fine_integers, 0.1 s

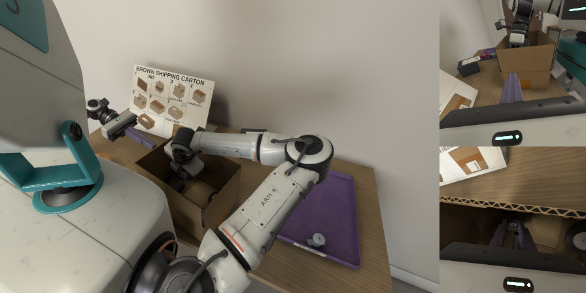R 390 28 48, 26 30 -92, -15 -93 -34, 31. L 387 154 134, 1 -95 -31, -100 -1 0, 0. Base. Camera -8 -306 642, 67 32 -67, 45 -89 3
38977,2846,4781,-27806,2692,-3328,3084,38677,15427,13441,14485,-14294,10490,0,0,0,0

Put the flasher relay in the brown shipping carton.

38960,2827,4780,-27776,2693,-3317,4584,38667,15428,13442,14478,-14292,10492,21,-19,-6,2
